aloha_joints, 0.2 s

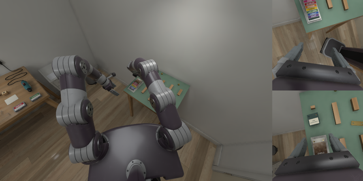R joints -16 60 1 70 -42 42 -88, 639 -128 95, 34 -36 -87, -73 -69 0, 75. L joints 2 41 5 102 43 40 69, 481 108 112, 2 -43 -90, -96 -26 10, 94. Torso joints 717. Base. Camera 14 -9 761, 56 -7 -83, -13 -99 0
[0.038, 0.708, 0.094, 1.786, 0.750, 0.691, 1.198, 1.00, -0.274, 1.054, 0.023, 1.217, -0.725, 0.729, -1.532, 0.80, 0.717, 0.000, 0.000, 0.000]

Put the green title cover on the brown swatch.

[0.038, 0.708, 0.094, 1.785, 0.750, 0.691, 1.198, 1.00, -0.275, 1.053, 0.016, 1.211, -0.714, 0.740, -1.545, 0.80, 0.717, 0.000, 0.000, 0.000]
